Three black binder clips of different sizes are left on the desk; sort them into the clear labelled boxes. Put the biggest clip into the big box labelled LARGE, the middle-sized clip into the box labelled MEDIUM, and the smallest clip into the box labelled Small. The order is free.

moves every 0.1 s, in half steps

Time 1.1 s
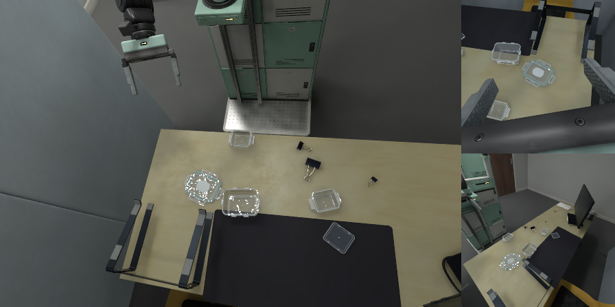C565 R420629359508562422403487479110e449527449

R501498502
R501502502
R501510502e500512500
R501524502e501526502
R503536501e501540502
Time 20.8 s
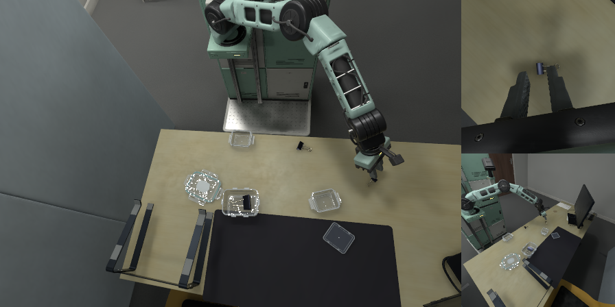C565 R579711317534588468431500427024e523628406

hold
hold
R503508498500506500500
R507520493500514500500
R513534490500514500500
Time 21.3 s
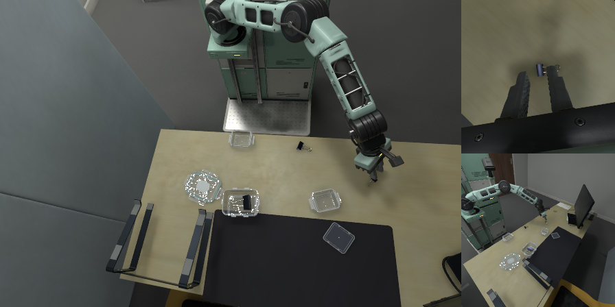C565 R580713316533588467429500429024e524631406

R515536486499510498500
R512534485
R509528488
R506522491
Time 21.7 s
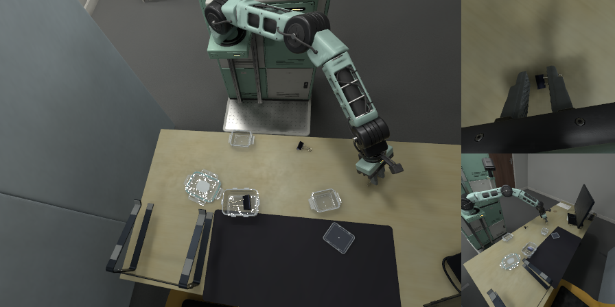C565 R583721313531588465425500434024e526640404

R507516496
R505508497
hold
R500500500
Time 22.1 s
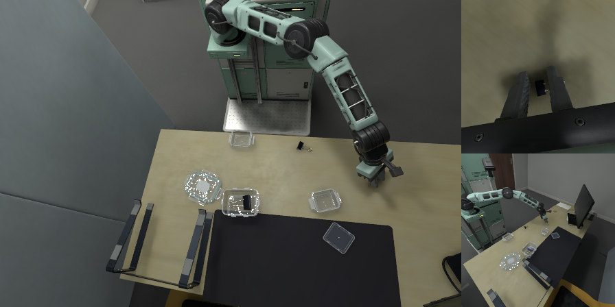C565 R583724312531588465425500434024e526643403

hold
R501498502500502500483
hold
hold
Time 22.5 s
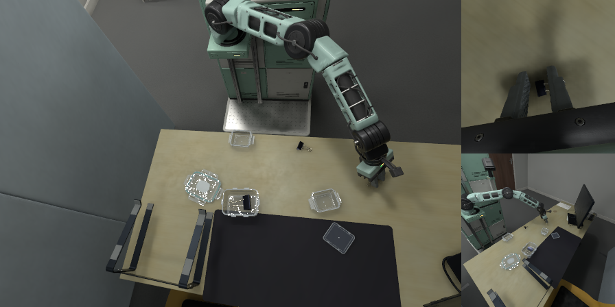C565 R584724312531588465424500434024e526644403

hold
hold
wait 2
R499498503500500500496
hold
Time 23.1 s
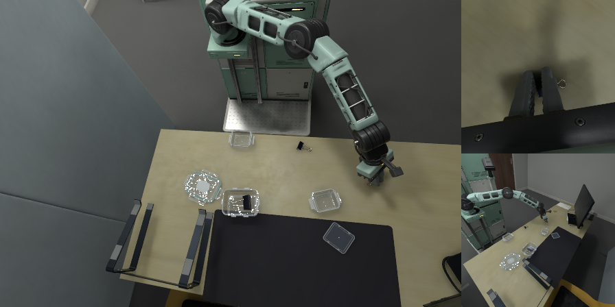C565 R584724312531588465424500434011e526643403

hold
hold
hold
R500498500
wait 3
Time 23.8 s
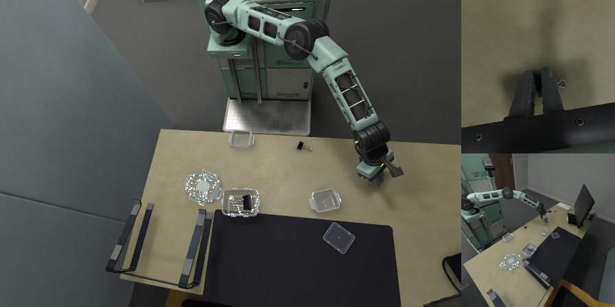C565 R584724312531588465424500434011e526644403

R480470510498504501500
R458444519498510501500
R432438530500518500500
R411460538501522502500
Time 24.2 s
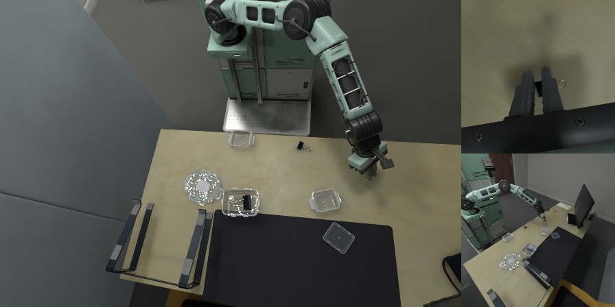C565 R573715316528588462419500441011e525630408

R401472542501526502500
R398478544500526500500
R397484542500526500500
R395486543501526502500
